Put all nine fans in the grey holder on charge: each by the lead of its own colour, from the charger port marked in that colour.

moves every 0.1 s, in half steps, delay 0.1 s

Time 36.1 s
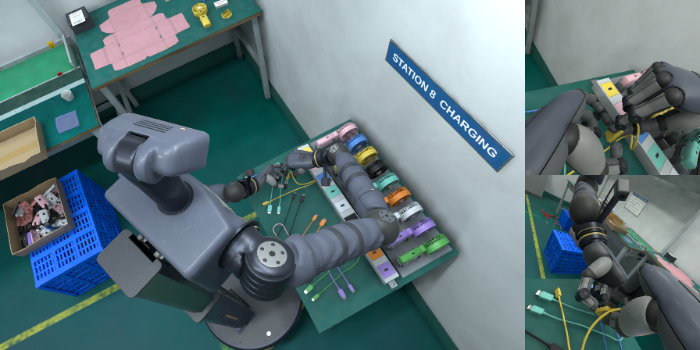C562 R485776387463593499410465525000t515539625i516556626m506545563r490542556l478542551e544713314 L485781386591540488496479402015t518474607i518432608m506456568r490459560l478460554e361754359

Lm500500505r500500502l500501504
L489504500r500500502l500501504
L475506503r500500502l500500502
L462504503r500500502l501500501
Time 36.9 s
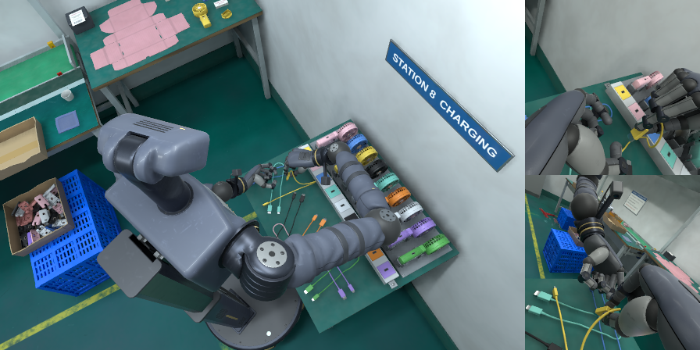C562 R486774388464593499410466527000t515539625i516556626m506545563r490543556l478542551e545713314 L473781387591540488496479402015t518474607i517432608m506457574r490459565l479461559e351749359

R515484532499526487500 L450482505e454468502
R515490537501530483500 L469490502e471480501
R515496537501532483500 L489496500
R515498537501532483500
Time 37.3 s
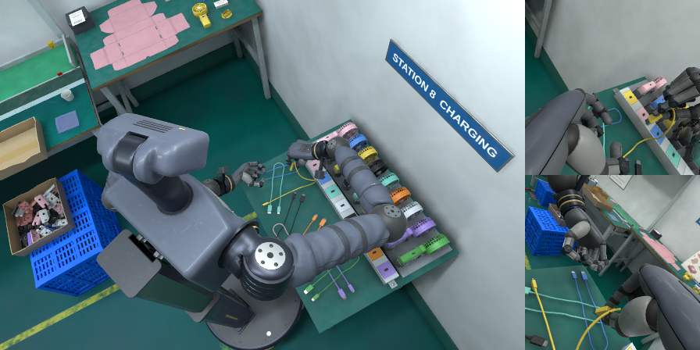C562 R490771396475597505414475544000t515539625i516556626m506545563r490543556l478542551e547707315 L464778388591540488496479402015t518474607i517432608m506457574r490460566l479461559e341743359

R514500538501530483500
R512502540501530483500
R512506540501532481500e497442538
R512508538501532481500e490432550
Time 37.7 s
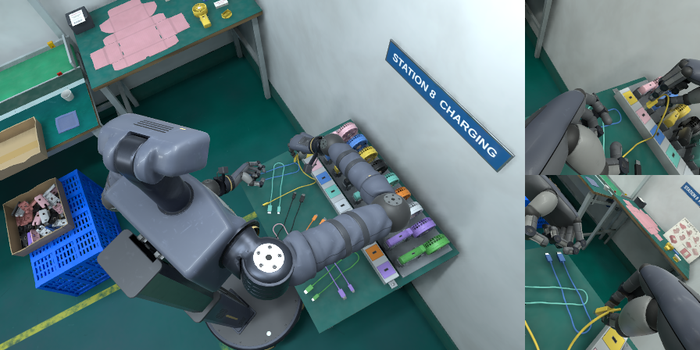C562 R493772404490599509424486563000t515539625i516556626m506545563r490543556l478542551e548699319 L464778388591540488496479402015t518474607i517432608m506457574r490460566l479461559e341743359

R514508538501532483500e478424562
R513510536500530485500e473430560
R513510531500528485500e471456549
R513514531500528485500e480502526 Le500498500
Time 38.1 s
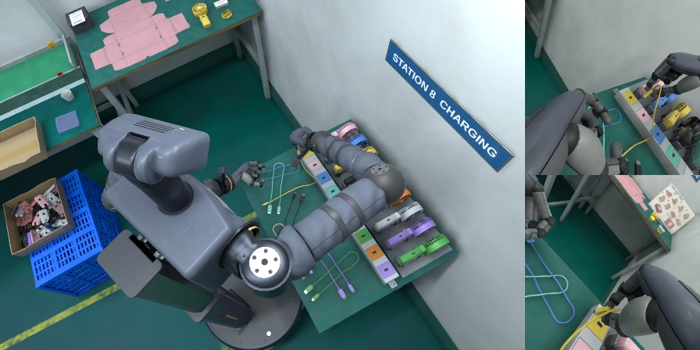C562 R497774413505599511439495579000t515539625i516556626m506545563r490543556l478542551e544684331 L464778388591540488496479402015t518474607i517432608m506457574r490460566l479461559e341743359

R517520537502530484500e486538512
R520530534502528486500e485556509
R522528531502520490500
R514526519500510494500
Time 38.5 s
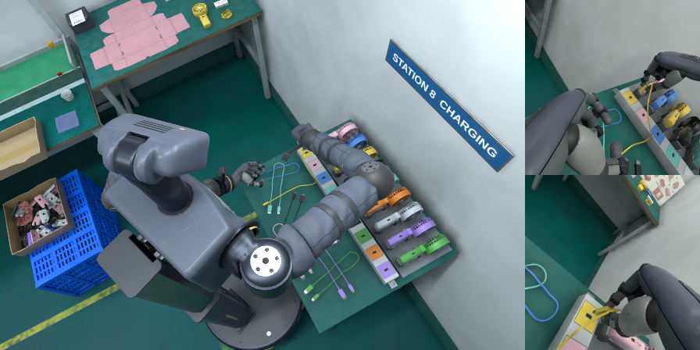C562 R501779420517598509455500590000t515539625i516556626m506545563r490543556l478542551e540689335 L464778388591540488496479402015t518474607i517432608m506457574r490460566l479461559e341743359

R506512507
R502502501
hold
hold
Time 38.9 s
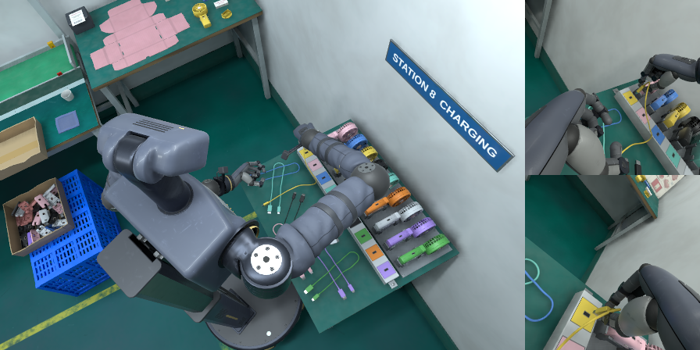C562 R502781422519598509458500591000t515539625i516556626m506545563r490543556l478542551e538692336 L464778388591540488496479402015t518474607i517432608m506457574r490460566l479461559e341743359

R499514497508504501500
R499526493514506502500
R501528492513504501500
R500520496508502501500
